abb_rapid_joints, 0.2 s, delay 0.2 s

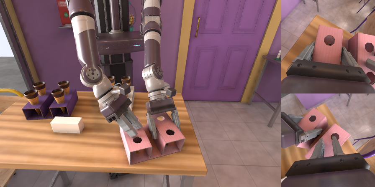R joints 3 67 4 75 81 30 57, 644 -104 929, 44 48 -76, 75 -67 1, 29. L joints -21 58 64 5 137 -19 56, 658 10 889, 65 -1 -76, -3 -100 -1, 82. Torso joints 800. Base. Camera 1040 -223 1307, -82 29 -50, 34 94 0
T_ROB_R: MoveAbsJ [2.7,66.9,4.2,74.9,81.2,30.3,56.8], vmax, fine, tool0;
T_ROB_R: g_MoveTo 29.3;
T_ROB_L: MoveAbsJ [-21.3,57.9,63.8,5.5,136.7,-19.3,56.4], vmax, fine, tool0;
T_ROB_L: g_MoveTo 81.8;
Set_torso [799.9];
Set_base [0.0,0.0,0.0];

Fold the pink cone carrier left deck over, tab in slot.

T_ROB_R: MoveAbsJ [2.4,67.8,4.1,74.5,80.6,30.0,57.5], vmax, fine, tool0;
T_ROB_R: g_MoveTo 30.0;
T_ROB_L: MoveAbsJ [-21.5,60.1,62.0,5.1,136.8,-20.0,56.8], vmax, fine, tool0;
T_ROB_L: g_MoveTo 78.8;
Set_torso [798.6];
Set_base [0.1,0.0,0.0];
